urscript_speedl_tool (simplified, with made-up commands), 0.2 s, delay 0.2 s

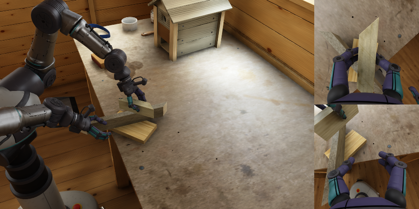R -165 621 614, 74 63 24, 29 2 -96, 42, tips 0 -27 96, 8 26 96, -8 26 97. L -65 615 709, 39 90 -22, -41 -4 -91, 19, tips 0 15 95, 8 -16 96, -8 -16 96. Camera 735, -1 65 76, 100 1 0

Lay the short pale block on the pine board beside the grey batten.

right: speedl(in_tool([0.000, 0.000, 0.000, 0.00, 0.00, 0.00]), a=5)
right: rq_move(125)
right: set_thumb([0.000, 0.000, 0.000])
right: set_index([0.000, 0.000, 0.000])
right: set_middle([0.000, 0.000, 0.000])
left: speedl(in_tool([-0.025, 0.011, 0.061, -0.01, -0.01, 0.05]), a=5)
left: rq_move(242)
left: set_thumb([0.000, 0.000, 0.000])
left: set_index([0.000, 0.000, 0.000])
left: set_middle([0.000, 0.000, 0.000])
